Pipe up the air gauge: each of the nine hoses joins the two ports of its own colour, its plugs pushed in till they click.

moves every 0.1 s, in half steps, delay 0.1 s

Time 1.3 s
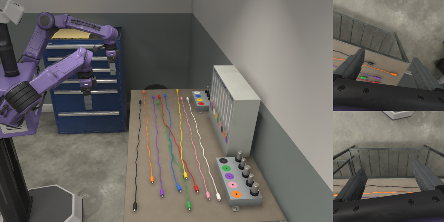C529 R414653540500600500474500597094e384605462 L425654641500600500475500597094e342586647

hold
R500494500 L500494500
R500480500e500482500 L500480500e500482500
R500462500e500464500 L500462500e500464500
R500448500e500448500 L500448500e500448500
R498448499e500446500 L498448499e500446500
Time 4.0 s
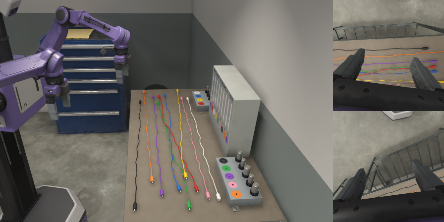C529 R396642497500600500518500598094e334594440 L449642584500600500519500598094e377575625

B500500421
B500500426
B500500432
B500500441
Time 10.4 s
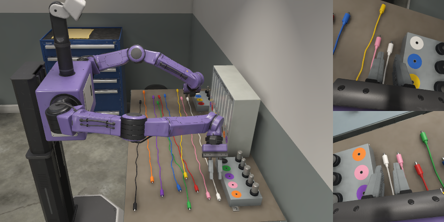C529 R553689456503573432400502498022e475633462 L538689639493573568599498513022e464618613

R503508492 L501510506
L499502502500502500500
hold
R500500500
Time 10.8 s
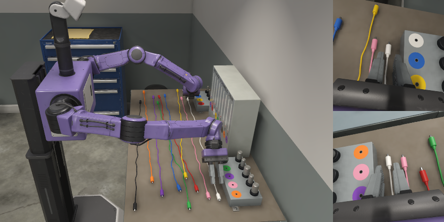C529 R554692454507571430400500490022e474635461 L538692640496571571600501505022e464619613

R500502497 L500500503
R503512480 L499510522501496498500
R503522462500502500500 L497520540501494498500
R505532456 L495530546500492500500
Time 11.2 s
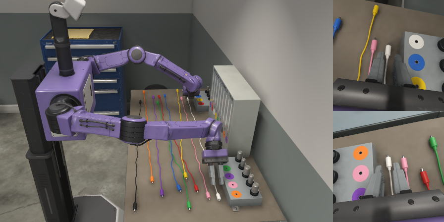C529 R554693452507571430400500490022e474635460 L538693642496571571600500506022e464619614

R504534468500504500500 L498532536500494500500
R503530482e499526502 L499530522
R502526491e499520504 L499526512
R499516494e502514501 L499516504
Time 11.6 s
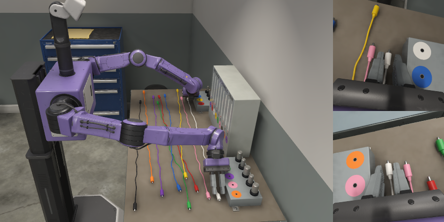C529 R555699447505571429400500492022e474638460 L538698648493571571600500510022e465624616

hold
hold
hold
R500500500500500500478 L498500499498500499478
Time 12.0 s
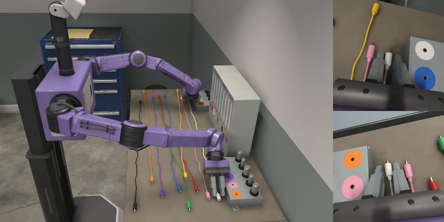C529 R555700446506571429400500492022e474640460 L538700649493570571600500510022e465626616

hold
L500500500
hold
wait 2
R500486507502496501500 L501484496498498499500
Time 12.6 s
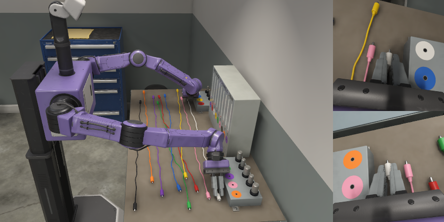C529 R555700446506571429400500492012e474640460 L538700649494571570600499510013e465625616

R500470517503492500500 L500468493495498496500e496478512
R499450534504484498500 L500454490486494492500
R496438552505478496500 L497450490478490489500
R494430578506470495500 L499452492472486484500
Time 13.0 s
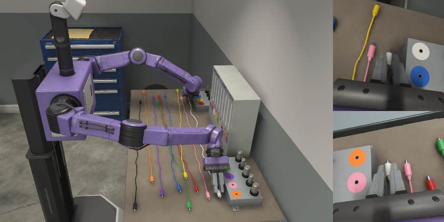C529 R555696449509571431401500488012e474637458 L538696648494573568599498511013e464622618

R495430598506464495500e485456474 L499456494466484482500
R493436614508460493500e490466483 L501462498463482480500
R492442621508460493500e494468495 L502464501461482479500
R491450630508458493500e500472507 L500468503462482477500
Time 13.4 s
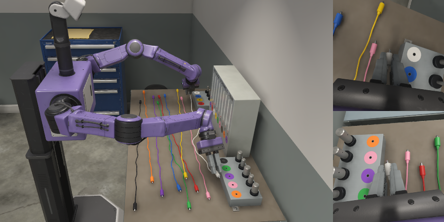C529 R554684465525573437406505468012e471629453 L538688646497585552597490521013e460613625

R491456633508458493500e502478514 L501470506462482477500
R490462634509458494500e506484519 L501474508464482478500
R490466634509460494500e508488526 L502476511463482480500
R492472636509458494500e511490533 L502480511463482480500
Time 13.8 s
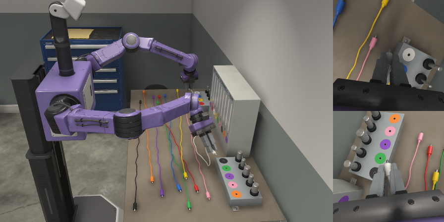C529 R552675488543575449417511445012e471625455 L538682647505595531592483535013e454608634

R492478638508458493500e511498536 L503482512461482479500
R492482641509458492500e512498541 L505486514461484479500
R492486641508458493500e511500543 L506484515464482478500
R492490641508458493500e511504548 L508488516464482478500
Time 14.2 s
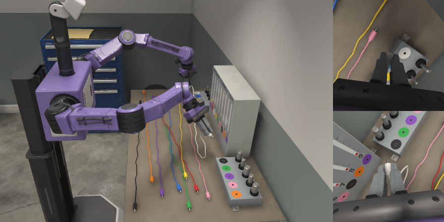C529 R551671513557575466434517427012e473623461 L539679649515598510585482549013e448608644

R495494641509458494500e512510551 L509492514464482478500
R497500642510458493500e513518557 L512496514461484479500
R500504642510458493500e510518557 L515498514461484479500
R504512640509458492500e510524564 L518502513461482479500
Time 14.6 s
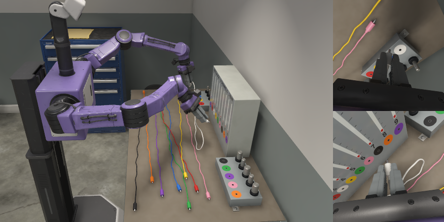C529 R549670538566574486456523413012e476625471 L540677652528595490577484562013e442610652

R508518633509458492500e506528559 L520502513464482478500
R515528621509458492500e503534552 L524508511464482478500
R523532604509458492500e502538544 L528510509464482478500
R529536579508460493500 L532518507465482479500
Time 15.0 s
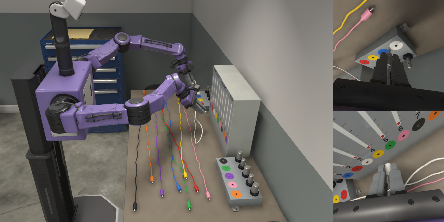C529 R550672562570571507480529406012e477629482 L544678654543586473568490573013e438616658

R531536555508464493500 L534520505467484481500
R527530530506472495500 L530522503475488484500
R522522514505480496500 L524516501481492489500
R515514504504488498500 L514510501
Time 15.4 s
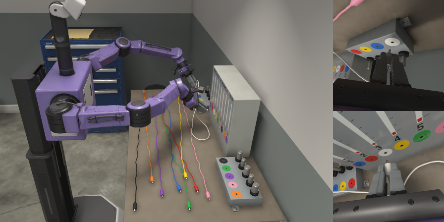C529 R555678574569567525503533406012e477635487 L550681655555574461559498580013e438624660

L506504499495498496500
hold
hold
hold
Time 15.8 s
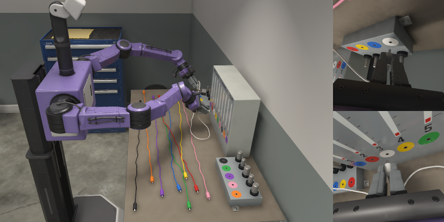C529 R557680575568566530508535407012e477636486 L552683655558570459558500582013e439626660

hold
R507502498 L500508500502500501500
R514504498 L500516500500500503500
R520504500 L500524500
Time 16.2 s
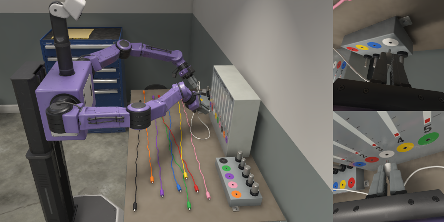C529 R558680575568566530508535406012e477636486 L551683655558571459558500582013e439626660

R520502503498500499500 L500522500
R522502501498502499500 L502524501502500501500
R523502499 L502526501502500504500
R527504497 L504530505
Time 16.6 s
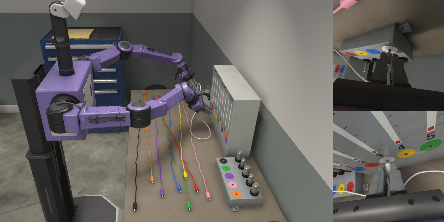C529 R561681575569566530508534406012e477637489 L551687655557571459558500582013e440628659

R532506497500502497500 L505538504504500505500
R537508497e496512519 L506544505502502507500
R540510497498504496500e496514522 L508548506504502508500
R547510497 L510556507504502511500
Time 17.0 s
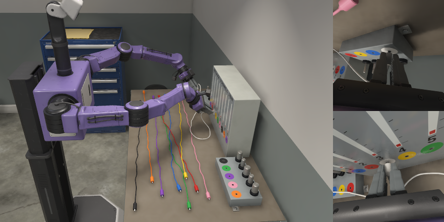C529 R562681575568567530508534406012e476638492 L551688655558571459558500581013e442630658

R547512497498506496500 L510562507506500512500
R545512496499506494500
R542512497 L508550506
R522506497500502497500 L504528505502500507500
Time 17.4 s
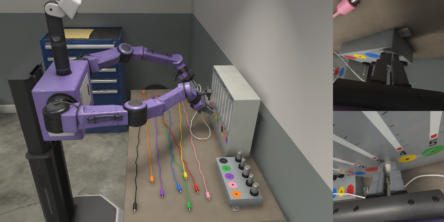C529 R564681575569567529507534406013e476639495 L551689655557571459558500581013e444632656

R502502497500500500500 L499506502502500501500
R500500497 L499500502500500500500
R498500499
hold
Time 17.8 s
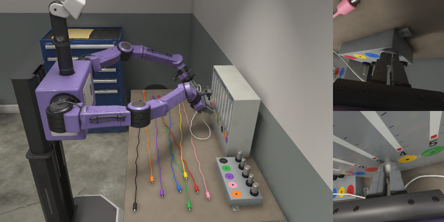C529 R564681575568566530508534406012e477637491 L551689655557571459558500581013e441629659

hold
R500500497500500500510 L502500501502498501510
R500500497500500500508 L502500501500498500508
L500498500
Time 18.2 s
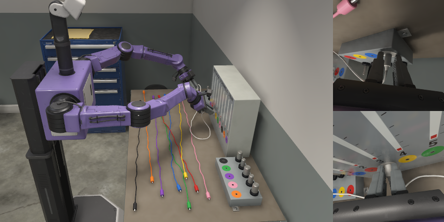C529 R564681575569566530508534406022e477637491 L552690656557571459558500582023e441629659

L498498499500500500500
hold
L500500500
R498498499 L500498500
R491490496 L496488502
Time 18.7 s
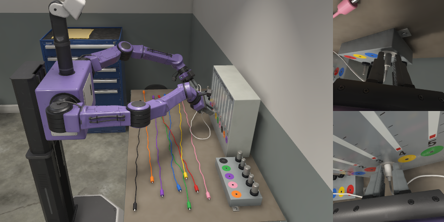C529 R564681575569566530508534406020e476637491 L551689656557571459558500582021e441629659

R484478488500502500500 L488474506
R473464475499504502500 L477456508504502501500e471480519
R463456463497508500500 L468440509508504503500
R460454446496516502500 L461436506516508509500
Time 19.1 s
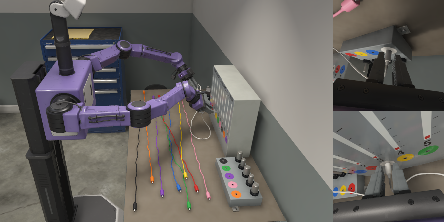C529 R561677574569566529507534406020e477635488 L550686657557572460558500582021e439627660

R461458431495524504500e499468447 L459434502520512513500
R466466418494532505500e497468453 L459442495530514517500
R471472409492538507500e495472456 L460450490533516519500
R475480399492540507500e494470458 L462458484536518522500
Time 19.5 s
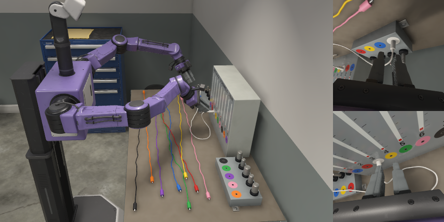C529 R554670563571568519494532405020e477630478 L543674657550579465563495578021e433619662

R478486392491542508500e492476457 L463466483536518522500
R481494384491542508500e490478453 L465472479538518523500
R483496378491542508500e489480452 L468478476539518521500
R486502375491542508500e485480449 L471486471538518523500
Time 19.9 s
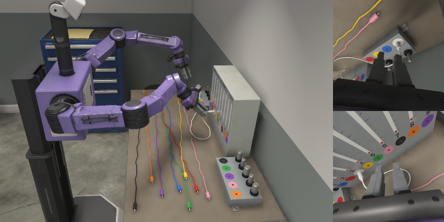C529 R550667544570572498470527408020e476625469 L536668654536591480572487568021e433610659

R488506372491542508500e486486452 L474494471536518522500
R489512370491542508500e485488454 L478500469536518522500
R490514368492542507500e485492454 L480508470536518522500
R490518368491542506500e483494455 L485514469537518520500
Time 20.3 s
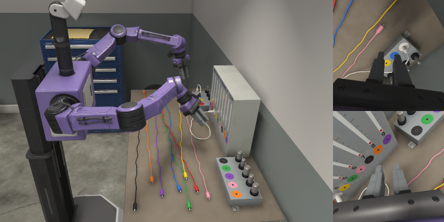C529 R548667522564574478447521418020e473622460 L531666649522598498581483556021e436603653

R492522370490542507500e484500458 L487520470537518520500
R494526371491542508500e486502465 L491528471537518520500
R494530374491542508500e487504468 L492532474536518522500
R495532379492542507500e491506476 L495540476536518522500
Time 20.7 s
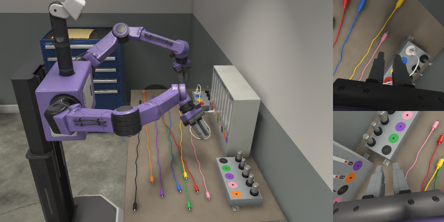C529 R546671499553575460428515432020e470622453 L529669644511598519589482543021e441599645

R493534385492542507500e491508478 L497542480536518522500
R494536391492542507500e497512488 L501544486536518522500
R493538398490540507500e497514490 L501546488535518521500
R495542406490540507500 L503550492536518519500
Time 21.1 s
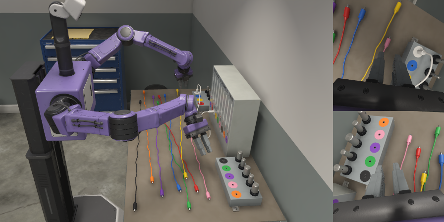C529 R545677478537574445412509453020e468623448 L528676641501592540595487529021e449600635

R494544414491540506500 L504550498536518519500
R495548426492540507500 L504550505536518519500
R495550436494536505500 L503548510533516519500
R496544455494530505500 L500542513528514516500
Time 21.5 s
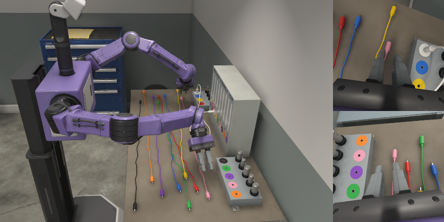C529 R544685462519572434403503476020e469626449 L529685640496581559599494516021e457606625

R497532470495522504500 L499532514522510511500
R497518488 L499518512512506507500
R496506495500506500500e503512502
hold
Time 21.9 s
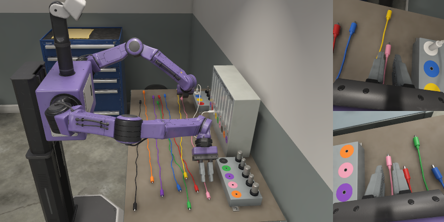C529 R544691456506570429400500491020e471629453 L529692642494571570600500509021e461611620

hold
hold
R504508488 L498508523
R506514475 L495516546500500497500
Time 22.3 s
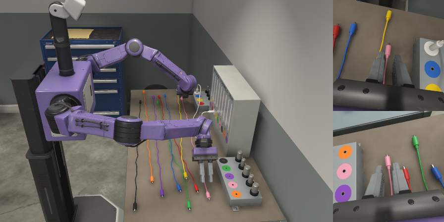C529 R544692456506571430400500492020e471630452 L529692642494571571600501508021e461612619

R505518466 L493524552
R504518471 L495528541e498514526
R502518477 L497528520e502520517
R503520482 L499524512
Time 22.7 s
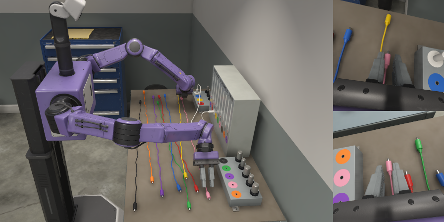C529 R545694451506571430400500491020e471632451 L528695650494571570600500508021e461613623

R502518487 L502516504
R502518491498502499500 L506508502
R499518494 L507502500
R500518497 L507504498
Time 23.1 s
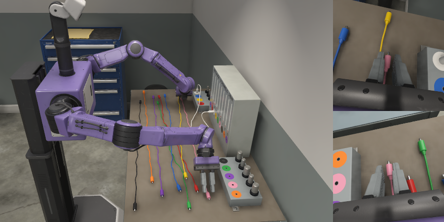C529 R545698448506571429400500492020e471633451 L529699651494571571600500508021e461616624

L505506494
R500506500 L504510491
hold
hold
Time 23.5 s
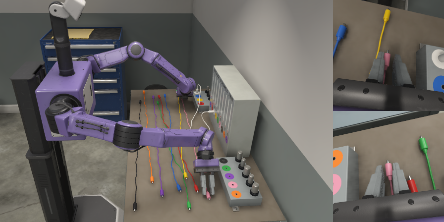C529 R545700448506570429400500492020e471634451 L530700651494571571600500508021e462617623

hold
R500502500502500501480 L498502499500500500480
hold
hold
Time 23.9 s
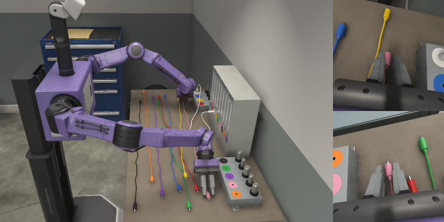C529 R545700448506570429400500492013e471634451 L530700650494571571600499508013e462618623

R501502498500500500500
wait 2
R500486503504500498500 L502488494499502502500
R500470507507502498500 L504472485499506502500
R502454511515506494500e490478483 L507450470498514499500
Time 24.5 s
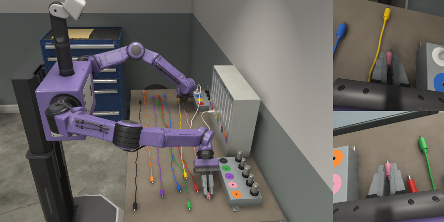C529 R545699448506571430400501492012e471634451 L530699650495571571600500508013e462617623

R500450513523510492500e490480480 L506438455500524497500
R503450512531514488500e485480474 L510432440500532497500
R503456512537516487500 L512434427498538499500
R506462509538518486500 L514440414498540499500
